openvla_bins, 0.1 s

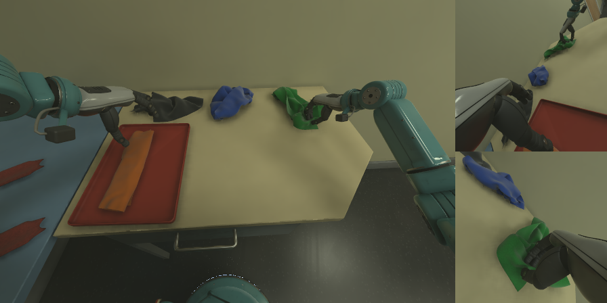R 313 -119 618, -5 51 86, -37 -81 46, 11, tips 16 36 122, 21 60 124, 4 63 124. L -216 -60 409, 9 49 86, -50 77 -39, 84, tips 15 3 124, 21 -96 125, 4 -97 125. Base. Head 0 52. Camera 1226, 0 -62 -78

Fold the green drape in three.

128 128 128 128 128 128 42 128 127 128 128 128 128 128 127 129 128 128 128 128 128 128 224 128 128 128 128 128 128 128 128 128 128 128 128 128 128
